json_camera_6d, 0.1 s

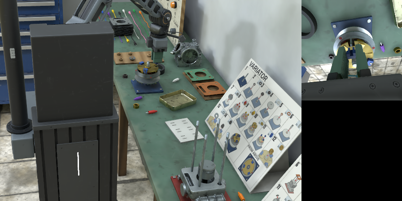R 26 -179 1930, -7 87 50, 27 49 -83, 17. Base. Camera 946, 6 -86 -50
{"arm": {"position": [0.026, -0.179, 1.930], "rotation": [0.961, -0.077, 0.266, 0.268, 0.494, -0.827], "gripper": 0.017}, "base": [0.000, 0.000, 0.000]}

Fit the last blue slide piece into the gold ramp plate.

{"arm": {"position": [0.025, -0.174, 1.933], "rotation": [0.961, -0.077, 0.265, 0.268, 0.494, -0.827], "gripper": 0.000}, "base": [0.000, 0.000, 0.000]}
